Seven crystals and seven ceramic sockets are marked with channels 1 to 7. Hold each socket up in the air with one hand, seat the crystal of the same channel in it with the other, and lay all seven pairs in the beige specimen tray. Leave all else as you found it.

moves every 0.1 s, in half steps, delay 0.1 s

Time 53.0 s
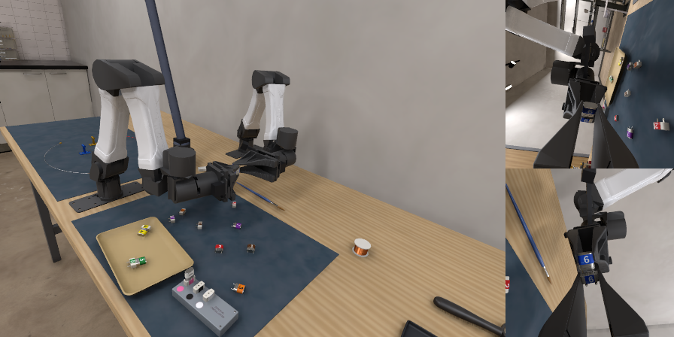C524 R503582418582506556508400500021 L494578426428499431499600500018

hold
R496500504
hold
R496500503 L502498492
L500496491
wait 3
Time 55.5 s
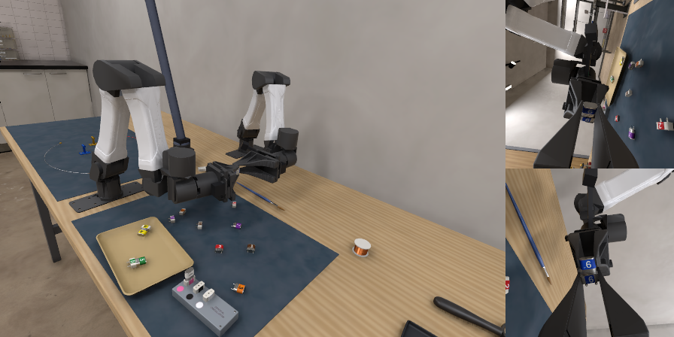C524 R503582417583506555507400500021 L494578425427499432499600500018

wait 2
R503500495500504500500 L498502504500502500500
R500500500500500500500 L501502498500500500518
R500500500
L500502500500500500500
L500500500
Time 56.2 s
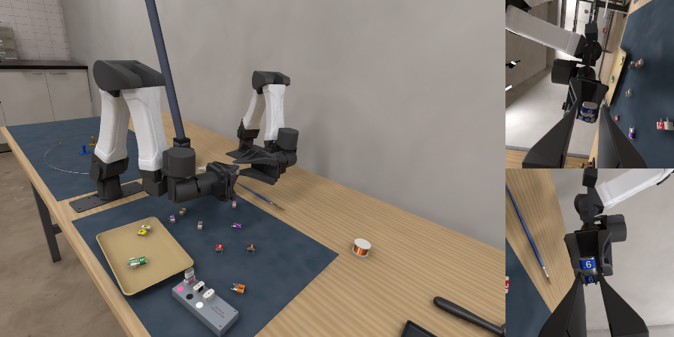C524 R503582417583506556507400500021 L494578425428499431499600500036

R500500496501502503500
R497500483500506504500 L508502497498498495500
R497500465499510506500 L514506494494496486500
R506502449499516511500 L516508481489496477500
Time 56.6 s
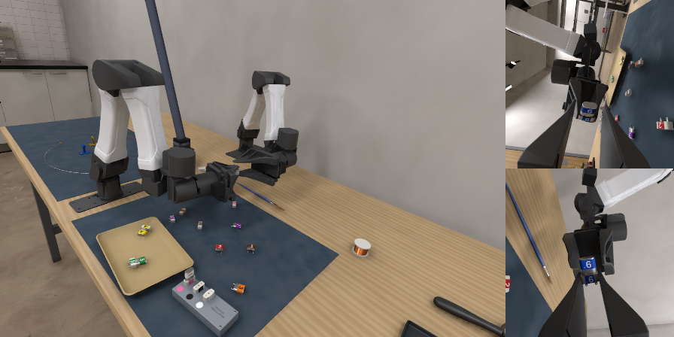C524 R502582415584507554509400499021 L495578424428500431501600500036

R513506439498520517500 L513512466487494469500
R517508435498522521500 L508514457487494464500
R517510435497524523500 L506516454486494461500
R516514434497524523500 L498520454487498460500
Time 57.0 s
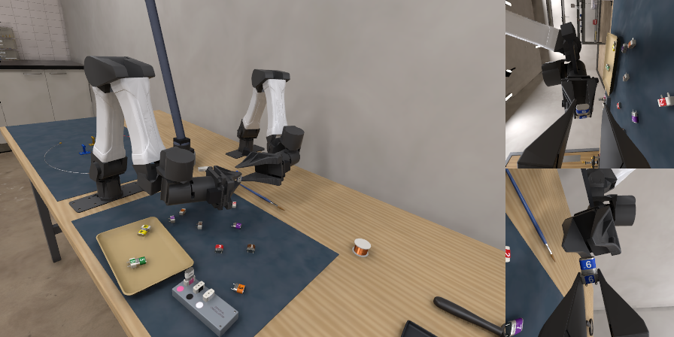C524 R505584404589517543519402499021 L497581418431509428521597492036

R514520437496522525500 L498524456489500459500
R507522441495520527500 L497524462490502457500
R501520445495520529500 L497524467492504458500
R496520446495518529500 L497526471492506458500
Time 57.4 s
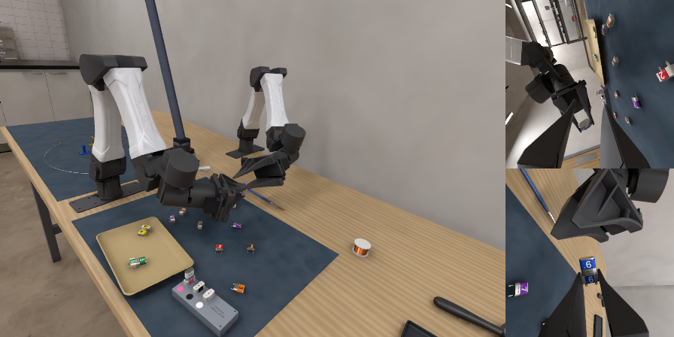C524 R507587394590530531533406497021 L496584412434520427543589485036

R490522448495518529500 L497528476492508458500
R485524450494516530500 L498530481494510459500
R481526454494514530500 L499528488496512460500
R476526459495512531500 L497526492496514460500
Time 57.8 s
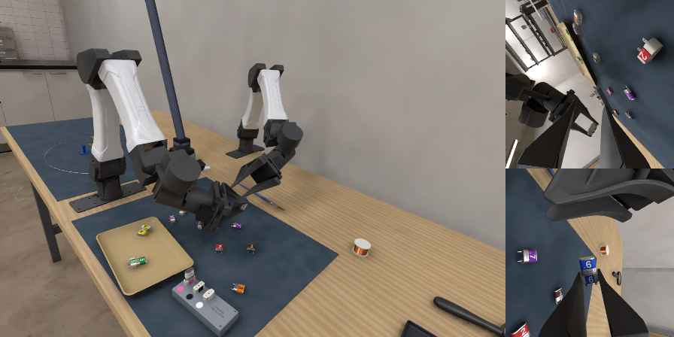C524 R505591383585550518552415495021 L496590407438535430566571477036

R471526461494510533500 L498526495496516460500
R466526465496508534500 L500526496496518460500
R462524469496508534500 L501524498497520462500
R455522473496506534500 L500520500498520463500
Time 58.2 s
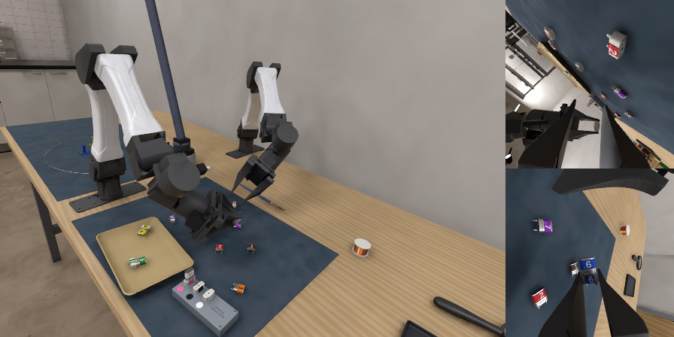C524 R500596376573567512568427494021 L495594406441548435579551467036

R453520474498504535500 L501518503498522463500
R448516478498502535500 L502518505498524463500
R444514483500500536500 L503518508500526464500
R441512488500500536500 L504516511499528466500
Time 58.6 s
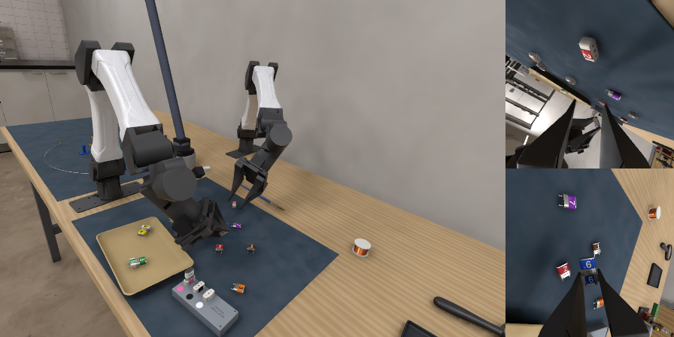C524 R491599372557581509582443492021 L495597406445561443583532454036

R439510492501498534500 L504512511498528468500
R437506495501496534500 L503512513500530469500
R436502499503494533500 L500510513500530469500
R432500501505494534500 L501510516502532470500
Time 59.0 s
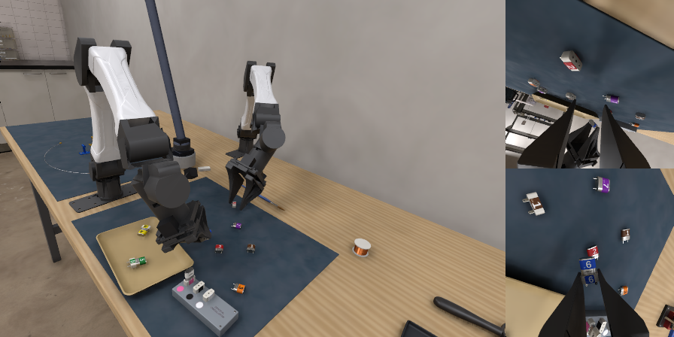C524 R480600370538592510592463493021 L496599408449571452577514438036

R431498503505492534500 L503508517501532471500
R429494507506490532500 L502508519503534472500
R428490510508490533500 L502506519502534474500
R426488514509490531500 L500502518502536474500
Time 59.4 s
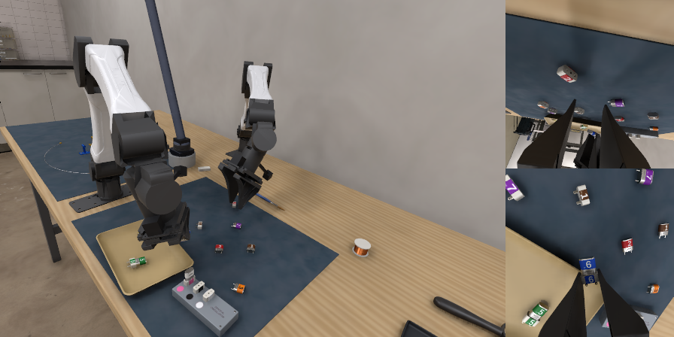C524 R467599372517597515599483497021 L496600411453580463564502423036

R428486513510488530500 L499500520503536477500
R438488511510488525500 L501500521505536478500
R451490509509490522500 L503500521505536478500
R465496507506494514500 L501498521504538479500
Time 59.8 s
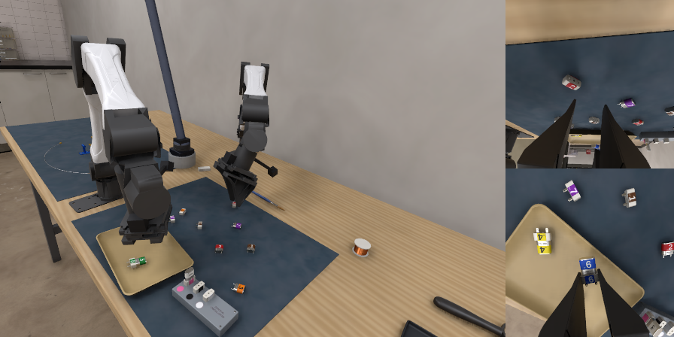C524 R455597374498597522600501503021 L496600415459587475544495410036

R479502503504496509500 L499498520505540480500
L499498520505540482500
R495502502501498503500 L498498521506538483500
L497498519505534487500
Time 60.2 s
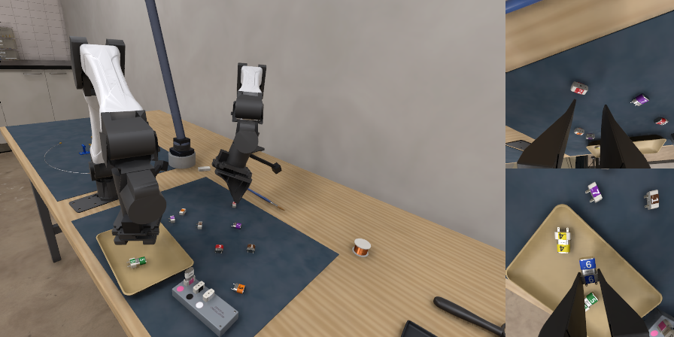C524 R452597375493597525600506505021 L496599419465593487519493402036

L497498514505528489500
L499500511504520493500
L501502507503514495500
hold
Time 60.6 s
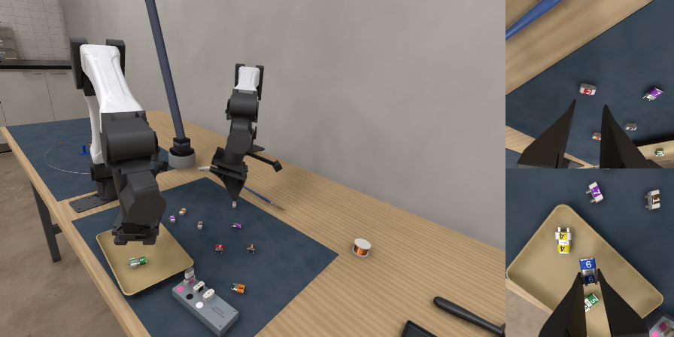C524 R452597375493597525600506505021 L495599421468595494504495400036

hold
hold
R498516499499498502500 L499516502505502498500
R500530500 L497530501508504497500
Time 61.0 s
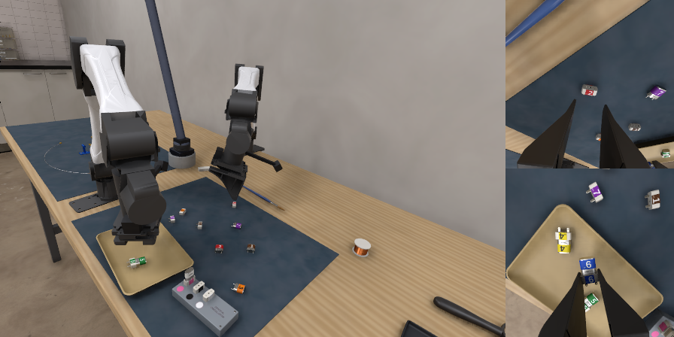C524 R452598375492597524600507506021 L495600421469595496501496400036

R498540499499498502500 L498540499508504497500
R497542501 L498540499
R498532499 L500530500504502497500
R501522498 L500520500
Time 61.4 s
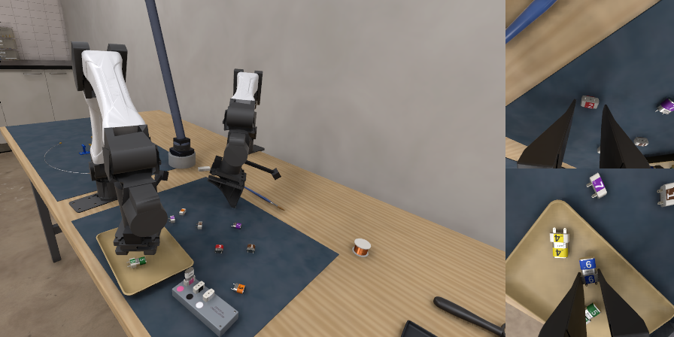C524 R452605375492597524600507506021 L494606421470595501499500400036

hold
hold
R500506500499500502512 L501506498500500500464
hold
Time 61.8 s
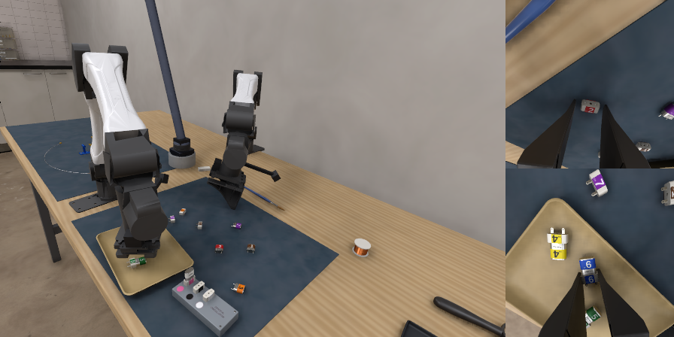C524 R452605375493597524600506506029 L495607421470596501499501400036

hold
R492506498498498504500
hold
L500506496498502499500
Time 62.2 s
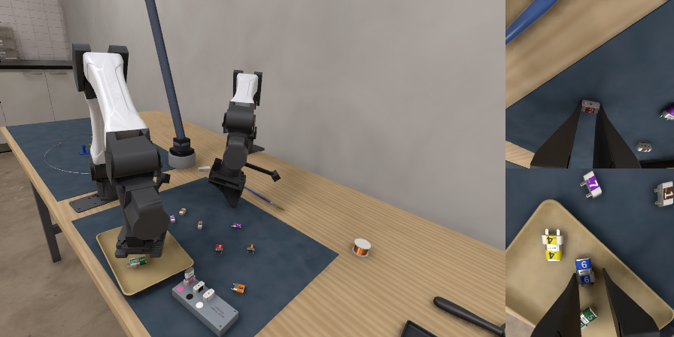C524 R453605375493597524600506505033 L495607422471596501499501400021

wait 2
R494496499 L500500496
R499478497497498505500 L503490495496502500500
R516460490489498508500 L505474498
R544450484478498509500 L506458501494502499500
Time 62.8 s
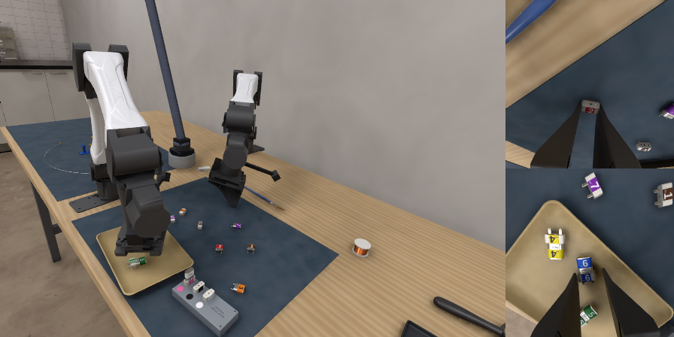C524 R454602374491597522599508506033 L495605422470596500499500400021

R573456485469500509500 L512448508494500499500
R592468486465500507500 L520446519
R605486492462502503500 L528452530503500499500
R612502500462504501500 L534464540
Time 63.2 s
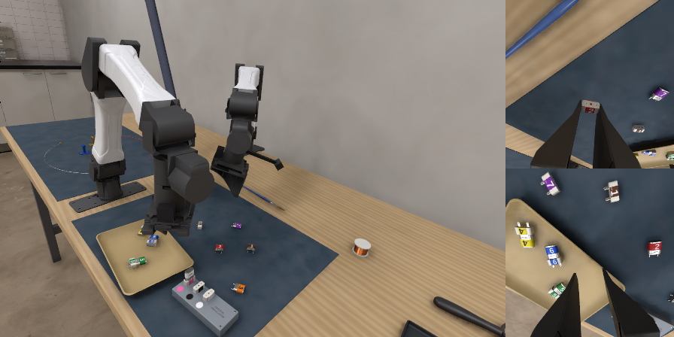C524 R467596371487599504599513505033 L497597424471596498499498400021

R605512506465504498500 L536476540504500500500
R589518509471504495500 L531486536
R563522509479504494500 L524492528
R539522506487502495500 L517496520
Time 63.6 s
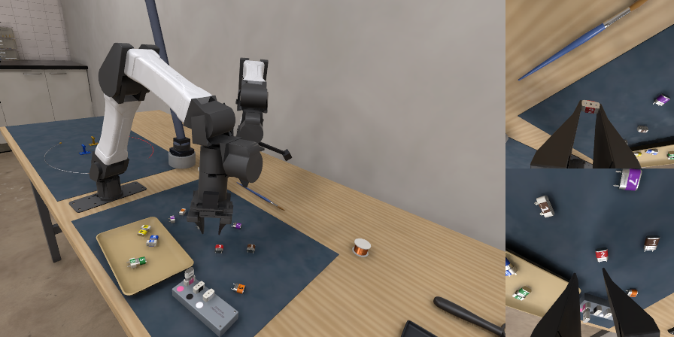C524 R486598373489598482599511500033 L504593431471596501499501400021

R521518502 L510496512500502500500
hold
R503504499497502501500 L502498501
hold
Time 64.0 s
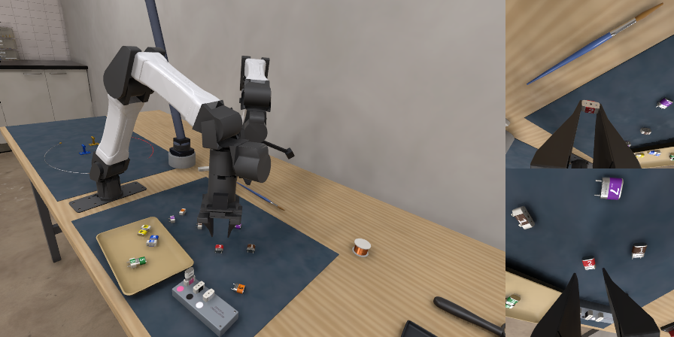C524 R489600374489597480599511500033 L505593432471596501499501400021

hold
R499516493
R498530490497502501500
R497540492497502501500
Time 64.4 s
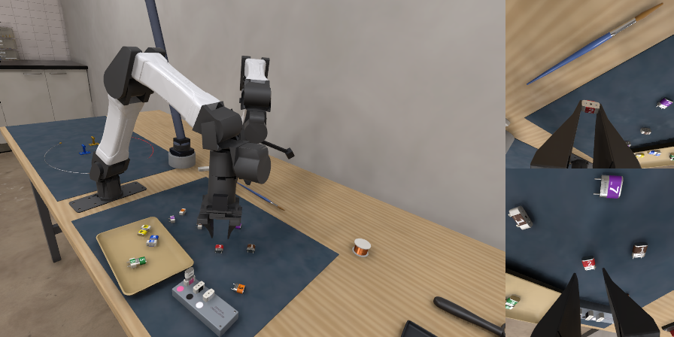C524 R488603373489597479599511499033 L505593432471596501499501400021

R498538495
R499530497
R499518497
hold
